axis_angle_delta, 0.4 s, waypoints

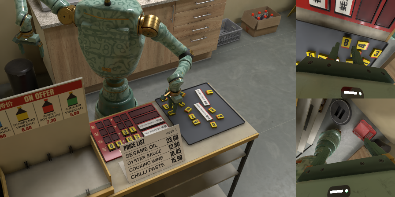R 273 -388 1100, 0 0 -100, 0 -100 0, 110. L 260 433 852, 0 1 -100, -76 -65 -1, 38. Base. Camera 1574 554 2140, -72 -15 -68, -22 97 3

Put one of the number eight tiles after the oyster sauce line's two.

left position: 0.0 0.0 -2.4
base: 0.0 0.0 0.0
